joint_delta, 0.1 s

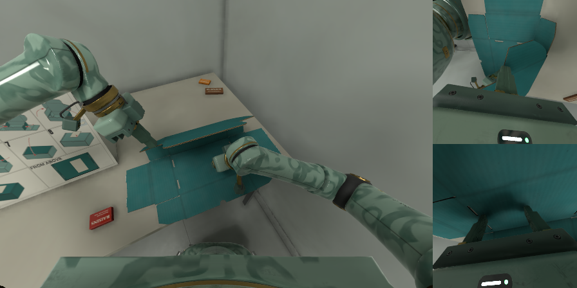R joints 51 23 -68 123 63 -117 95, 439 -31 18, 44 18 -88, -37 93 1, 80. L joints 85 58 -64 125 135 -105 19, 405 175 175, -9 -37 -93, 98 14 -15, 0. Torso joints 244. Base. Head 0 54. Camera 178 1 488, 58 0 -81, 0 -100 0

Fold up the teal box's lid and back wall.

R493506502492497523489501 L501497498495503498500500 B500500500
